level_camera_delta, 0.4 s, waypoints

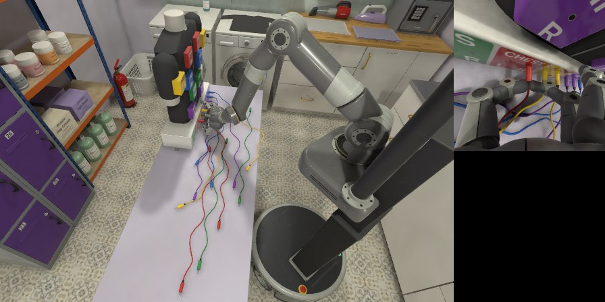R -90 846 920, -55 66 52, 12 -55 83, 0, tips 0 -14 157, 30 102 173, 0 9 160, -30 101 173. Base. Camera 887, 3 76 64, 100 -3 0

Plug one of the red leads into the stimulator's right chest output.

R501499500500500500516t500493501i500523484m500510501r500523485 B500500500
